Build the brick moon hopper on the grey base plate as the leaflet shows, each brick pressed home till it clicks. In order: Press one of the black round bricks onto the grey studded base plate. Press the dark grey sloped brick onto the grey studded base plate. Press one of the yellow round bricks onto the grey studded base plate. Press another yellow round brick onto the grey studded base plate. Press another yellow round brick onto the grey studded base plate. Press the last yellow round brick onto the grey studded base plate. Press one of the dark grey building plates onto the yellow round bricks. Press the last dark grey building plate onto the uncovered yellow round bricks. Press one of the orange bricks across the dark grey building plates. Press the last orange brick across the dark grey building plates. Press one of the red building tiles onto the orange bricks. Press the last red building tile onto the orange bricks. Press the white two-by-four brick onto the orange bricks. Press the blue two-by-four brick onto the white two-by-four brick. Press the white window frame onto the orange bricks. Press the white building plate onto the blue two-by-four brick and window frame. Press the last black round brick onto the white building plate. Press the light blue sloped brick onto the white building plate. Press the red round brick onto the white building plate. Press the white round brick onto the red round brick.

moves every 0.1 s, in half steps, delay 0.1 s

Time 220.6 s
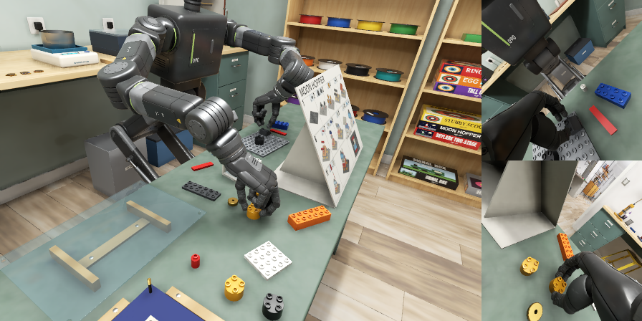C529 R516599371500600500598500479024t515525624i524564625m506565625r490543556l478542551e431550423 L529592482500600500575500433019t515469624i524435625m506435625r490460566l479461560e542537538

L499500504i500504500m500505500
Lt500496500i500504500m500505500
L499500504t500497500i500505500m500505500
L499504504t500497500i500505500m500505500
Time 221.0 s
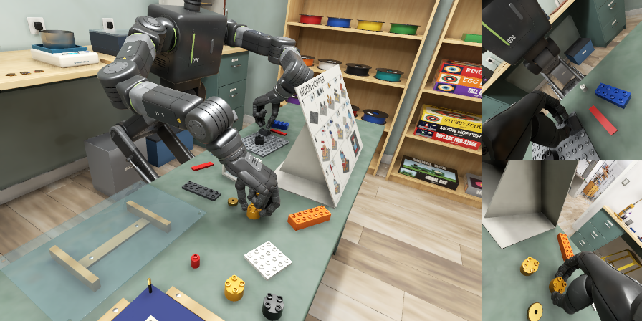C529 R516599371500600500598499479024t515525624i524564625m506565625r490543556l478542551e431550423 L529592482500600500575500433010t515465624i524440625m506441625r490460566l479461560e542537538

L499506504t500496500i500505500m500505500
L500508502i500505500m500505500
L498508502t500496500i500505500m500504500
L497510504t500496500i500504500
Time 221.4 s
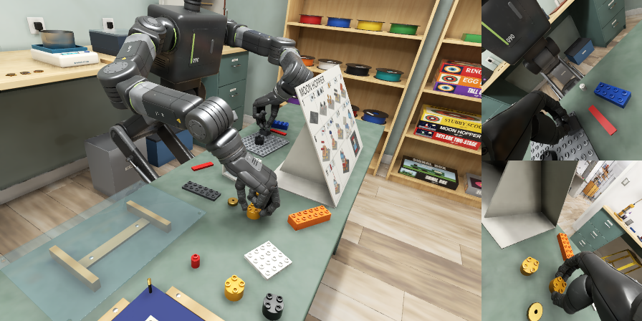C529 R516599371500600500598500479024t515525624i524564625m506565625r490543556l478542551e431550423 L529593482500600500575500433000t515461624i524446625m506447625r490460566l479461560e542538538

L497514504t500493498i499504499m500503498r500500499l500500499
L497520504t501483494i498508497m499508496r500500497l501500497
L497522504t502475489i496512495m499512494
L497526504i497511495r500500497l501499497
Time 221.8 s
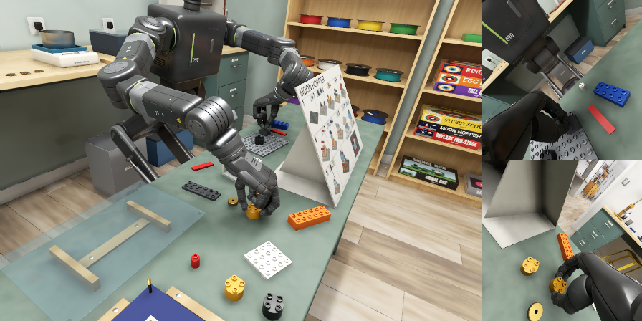C529 R516599372500600500598499479024t515525624i524564625m506565625r490543556l478542551e432550423 L530594482501600500575499434000t516457624i524449625m506450624r490460565l479461559e542538538

L495528505t502479490i497511495m499509495r500500497l501500497
L495528505t502480490i498511495r500500497l500500498
Li497510495r500500497l500500498
Lt502484492i497510496m501505497r500500497l500500498
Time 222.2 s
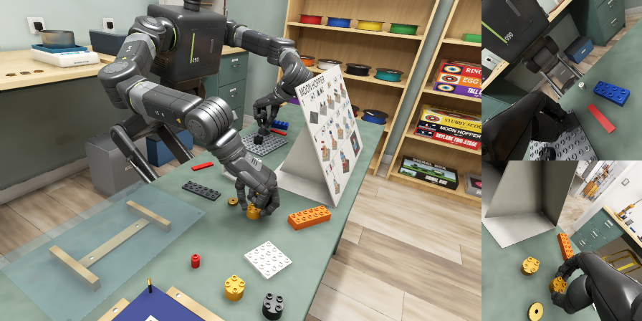C529 R516599372500600500598499479024t515525624i524564625m506565625r490543556l478542551e432550423 L530594482501600499575499433000t515452622i525450625m504454623r490460561l479461555e542538538

Lt502490495i497508497l500499498
Lt502496498i497506497r500499498l500499498
L497516505t501497499
Li497506497r500499499l500499499
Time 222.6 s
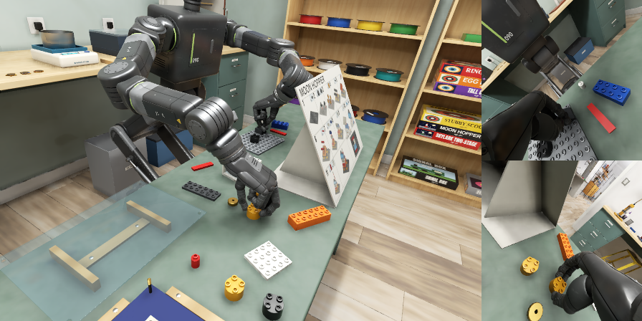C529 R516599371500600500598500479024t515525624i524564625m506565625r490543556l478542551e432550423 L529595482500600500575500433000t515442616i525452624m504457621r490460558l479460553e541539538

Li498506496r499499499l500499499
Lt500497499i499505496
R499492504t503523493i498489497m499489495 L497510505r500499499
R501484504t503524492i498488496 L497498505t500498500i499503498m500502498r500499499
R501466516m499488495 L497490505t499501501i499502499m500501499r500499500
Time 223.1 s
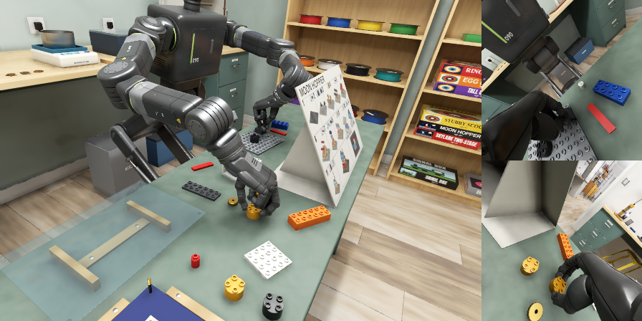C529 R516599372500600500598500479024t516525624i524564625m506565625r490543556l478542551e431550423 L529595482500600500575500433000t516442616i525454621m504457621r490458557l478458551e541539538

R501444535500502500500 L497484504t498512505i501494502m500493502r500501502l501501503
R503436568500504500500 L499480504t498525507i502485503m501483504r500501505l501502507
R507444601500508500500 L499478506t498528508i502484503r500502509l500501505
R507466628502510500500e451484499 L503464515t497527507i502486502m501484504l500501503e512476511
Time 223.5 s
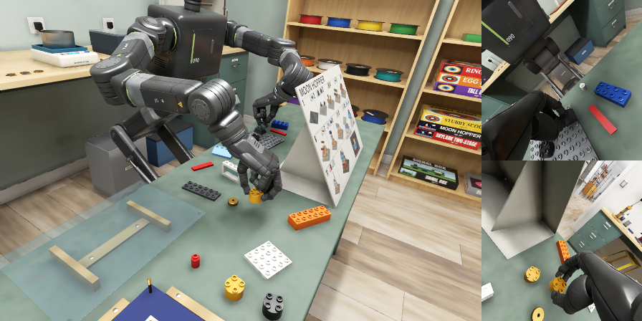C529 R517589378501600500597499478024t516526624i524565625m505565625r490543556l478542551e426547422 L529593482500600500575500433000t516445618i526450623m504454621r490459559l479460554e542538538

R509484640502510500500 L511436529t498515503m501490502l500500502
R510494647502510500500t501523493i498487496 L524410554i499498500m501496501e546438548
R511498649502510500500 L537398583i498500501l500500502e559412575
R512498647502510500500 L546410607t501500500e564418598
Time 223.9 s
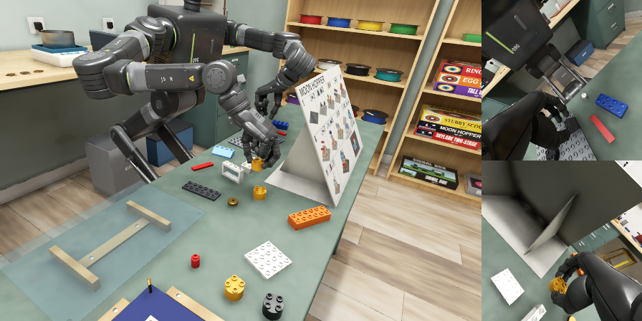C529 R518585405500600500596500471024t516526624i524565625m505565625r490543556l478542551e418544422 L531582487500600500575500433019t513470624i527436625m506437625r490460566l478460558e548531544

R511498649500510500500 L550436620t501499500i498501500e561444614
R510500645500510500500 L549468616e548462607
R511498639502510500500 L543490602e534472594
R509502620502510500500 L532508578t501499500i499501500e523490570
